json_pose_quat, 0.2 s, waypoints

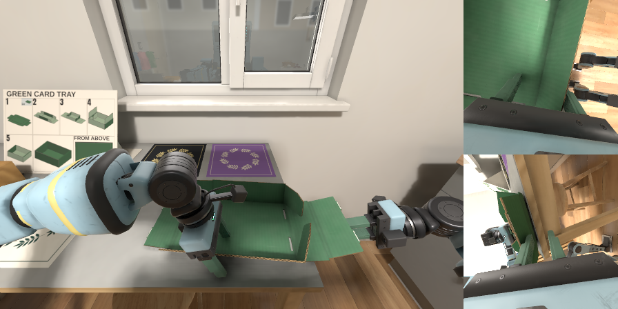R 518 -262 791, 9 93 -35, -3 -35 -94, 29. L 466 20 797, -3 -34 -94, -100 8 0, 74. Base. Head 0 31. Camera 249 0 1175, 85 0 -52, 0 -100 0
{"right": {"position": [0.518, -0.262, 0.791], "rotation": [0.568, -0.822, 0.037, -0.028], "gripper": 0.029}, "left": {"position": [0.466, 0.020, 0.797], "rotation": [0.129, 0.667, -0.724, 0.119], "gripper": 0.074}, "base": [0.000, 0.000, 0.000], "head": [-0.001, 0.549]}

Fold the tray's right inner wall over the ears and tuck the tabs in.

{"right": {"position": [0.519, -0.260, 0.802], "rotation": [0.569, -0.821, 0.037, -0.026], "gripper": 0.032}, "left": {"position": [0.466, 0.020, 0.788], "rotation": [0.139, 0.668, -0.723, 0.109], "gripper": 0.075}}
